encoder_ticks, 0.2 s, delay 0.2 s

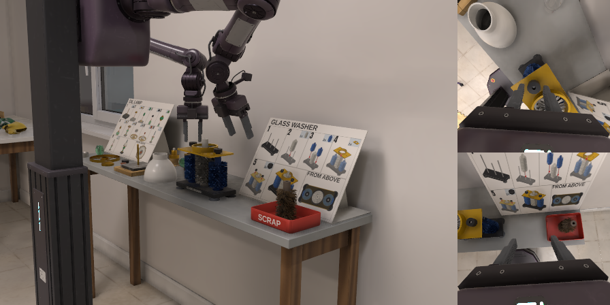R joints 89 72 -121 137 -50 -44 -40, 366 -230 996, 43 0 -90, 1 -100 0, 71. L joints 72 33 -97 93 -74 -16 19, 444 126 926, 0 0 -100, 77 -64 0, 39. Torso joints 872. Base. Camera -641 -1403 1221, 62 76 -18, 77 -63 1
3061,2867,672,3610,1480,1544,1596,71,2870,2426,942,3111,1209,1869,2265,39,872,0,0,2048

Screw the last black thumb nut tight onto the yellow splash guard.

3060,2866,671,3609,1483,1543,1594,71,2877,2427,930,3112,1219,1873,2840,39,873,0,0,2048
